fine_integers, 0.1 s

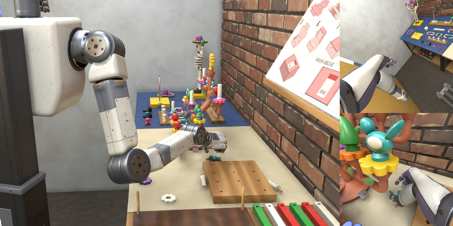R 471 -482 52, 61 18 -77, 53 -81 23, 21, tips 15 22 124, 15 72 126, 6 43 72, -10 42 63, -22 40 57. L 548 300 587, 0 0 -100, -100 0 0, 96, tips 15 12 123, 21 -106 124, 4 -106 125, -13 -107 122, -28 -104 102. Base. Camera -920 -696 601, 93 26 -28, 27 -96 -1
47107,-48221,5180,27707,9480,10512,2089,1471,2165,12443,1487,7217,12557,602,4289,7217,-971,4182,6285,-2161,3998,5730,54832,29996,58725,22228,-22193,46,9600,1506,1202,12308,2108,-10565,12424,400,-10618,12530,-1252,-10691,12154,-2812,-10436,10222,0,0,0

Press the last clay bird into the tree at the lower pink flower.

47065,-48216,5739,25846,12724,11225,2121,1479,2079,12450,1468,7223,12549,573,4308,7426,-970,4179,6446,-2144,3996,5775,54845,29952,58744,22233,-22196,38,9600,1506,1202,12308,2108,-10565,12424,400,-10618,12530,-1252,-10691,12154,-2812,-10436,10222,2,-3,4
